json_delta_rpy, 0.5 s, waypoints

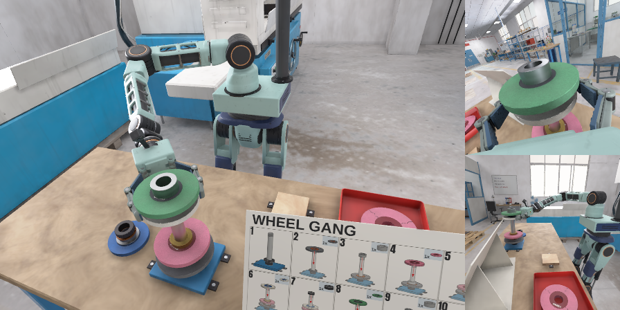R 686 68 231, 70 69 -19, 71 -71 -1, 128. Base. Camera 1015 385 662, -73 -34 -59, -36 93 -9

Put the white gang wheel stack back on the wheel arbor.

{"arm": {"position": {"x": -1.9, "y": 0.2, "z": -56.7}, "rotation": {"roll": 0.0, "pitch": -0.1, "yaw": -0.1}, "grip": 0.86}}
